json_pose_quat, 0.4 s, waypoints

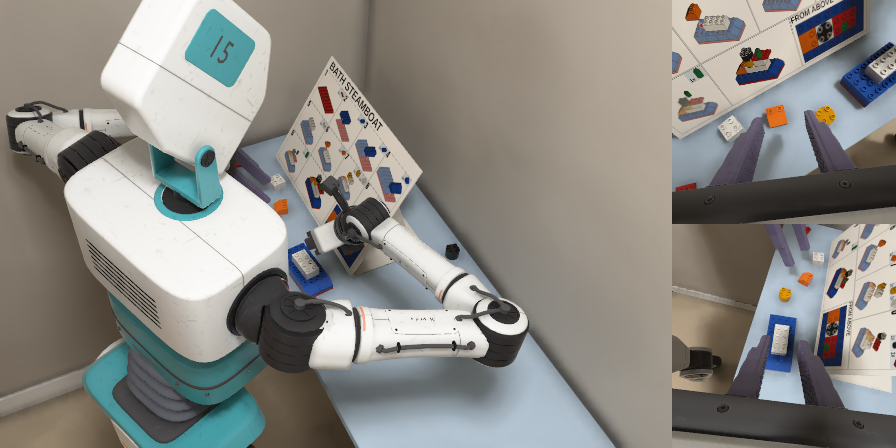R 375 21 177, 16 59 -79, 97 -25 0, 37. L 448 272 84, 42 -42 -80, -70 -72 0, 54. Base. Camera -416 -739 1433, 50 45 -74, 69 -72 2
{"right": {"position": [0.375, 0.021, 0.177], "rotation": [0.195, -0.749, -0.579, -0.256], "gripper": 0.037}, "left": {"position": [0.448, 0.272, 0.084], "rotation": [0.120, 0.880, -0.357, 0.289], "gripper": 0.054}, "base": [0.000, 0.000, 0.000]}

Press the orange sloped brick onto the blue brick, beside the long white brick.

{"right": {"position": [0.375, 0.021, 0.176]}, "left": {"position": [0.458, 0.277, 0.067], "rotation": [0.103, 0.895, -0.316, 0.297]}}
